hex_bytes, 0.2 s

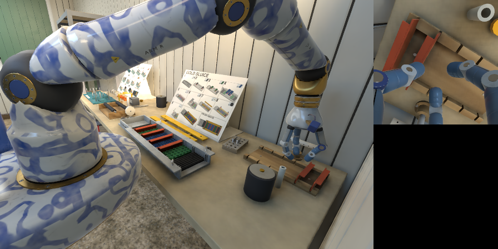R 352 267 447, 8 99 -10, -63 13 77, 32, tips 0 -24 147, 21 12 146, -21 12 146. Base. Camera 348, 2 38 93, 100 -4 0

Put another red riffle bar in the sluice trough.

7637388A5800800800C57800800800800800800800800800800800800
